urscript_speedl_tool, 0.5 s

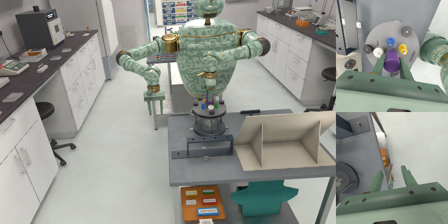R -110 675 1202, 1 98 -20, -100 0 -4, 50. L 184 621 1237, 0 100 -1, 1 1 100, 37. Base. Camera 821, -3 49 87, 100 7 0

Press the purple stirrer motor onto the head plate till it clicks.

speedl(in_tool([0.000, 0.000, 0.000, 0.00, 0.00, 0.00]), a=5) # right
rq_move(139) # right
speedl(in_tool([0.000, -0.001, 0.007, 0.01, 0.00, 0.00]), a=5) # left
rq_move(192) # left
set_base([0.000, 0.000, 0.000])
